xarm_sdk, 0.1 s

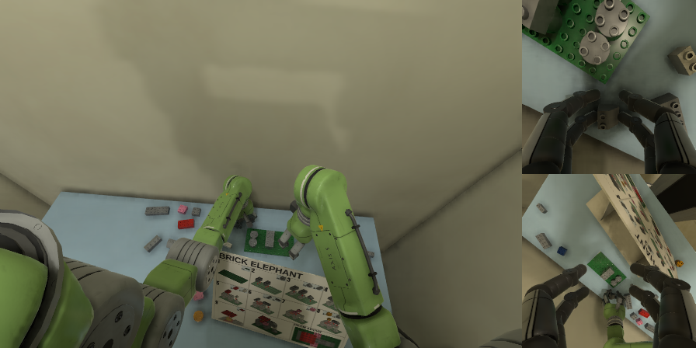R 344 -54 313, 0 0 -100, -77 63 0, 60, tips 18 -38 146, 18 37 147, -18 37 147, -18 -38 147. L 495 157 17, -1 -1 -100, -57 82 0, 24, tips 18 20 146, 18 -19 147, -18 -22 148, -18 21 147. Base. Camera 104 12 929, 57 10 -81, 17 -99 0
right.set_servo_cartesian([343.8, -54.0, 312.7, 179.9, -0.1, -129.3])
right.set_gripper_position(402)
right.move_thumb(18.4, -38.1, 146.4)
right.move_index(18.4, 37.5, 146.5)
right.move_middle(-18.4, 37.5, 146.5)
right.move_ring(-18.4, -38.0, 146.5)
left.set_servo_cartesian([495.5, 157.0, 16.8, -179.9, -1.0, -145.0])
left.set_gripper_position(159)
left.move_thumb(18.4, 20.2, 146.4)
left.move_index(18.4, -19.5, 146.7)
left.move_middle(-18.4, -22.0, 147.6)
left.move_ring(-18.4, 20.7, 147.1)
base.move(0.0, 0.0, 0.0)

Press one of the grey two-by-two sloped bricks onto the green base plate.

right.set_servo_cartesian([344.2, -54.0, 312.5, 180.0, -0.1, -129.3])
right.set_gripper_position(403)
right.move_thumb(18.4, -38.7, 146.8)
right.move_index(18.4, 37.7, 146.6)
right.move_middle(-18.4, 37.7, 146.6)
right.move_ring(-18.4, -38.5, 146.6)
left.set_servo_cartesian([495.2, 156.9, 15.6, -180.0, -1.1, -145.1])
left.set_gripper_position(162)
left.move_thumb(18.4, 20.3, 146.4)
left.move_index(18.4, -19.8, 146.8)
left.move_middle(-18.4, -16.1, 145.7)
left.move_ring(-18.4, 18.1, 146.8)
base.move(-0.1, 0.0, 0.0)
